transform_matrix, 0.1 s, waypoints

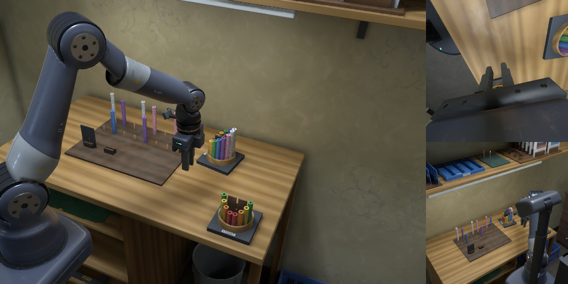R 444 -244 136, 0 0 -100, 100 -2 0, 20. Base. Camera -399 -630 831, 78 29 -55, 38 -93 5
matrix: 0.018 1.000 0.003 0.444 1.000 -0.018 -0.002 -0.244 -0.002 0.003 -1.000 0.136; gripper: 0.020
base: 0.000 0.000 0.000

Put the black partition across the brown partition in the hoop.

matrix: 0.013 1.000 -0.001 0.456 1.000 -0.013 -0.001 -0.190 -0.001 -0.001 -1.000 0.139
base: 0.000 0.001 0.000
